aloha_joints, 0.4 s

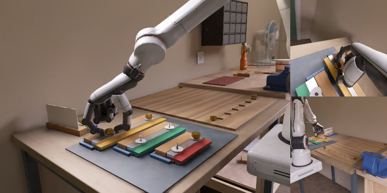R joints -45 14 111 -33 24 31, 524 427 32, -1 0 -100, 87 50 -1, 10, tips 14 44 154, 37 87 157, 9 63 99, -14 59 88, -31 58 79. Torso joints 435. Camera -38 858 317, 67 -71 -24, -73 -68 -4
[-0.785, 0.237, 1.938, -0.577, 0.423, 0.547, 0.07, 0.014, 0.044, 0.154, 0.037, 0.087, 0.157, 0.009, 0.063, 0.099, -0.014, 0.059, 0.088, -0.031, 0.058, 0.079, 0.435]

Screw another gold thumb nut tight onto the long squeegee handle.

[-0.785, 0.237, 1.938, -0.579, 0.423, 0.549, 0.00, 0.015, 0.058, 0.152, 0.036, 0.074, 0.153, 0.009, 0.064, 0.098, -0.014, 0.059, 0.088, -0.030, 0.058, 0.079, 0.435]
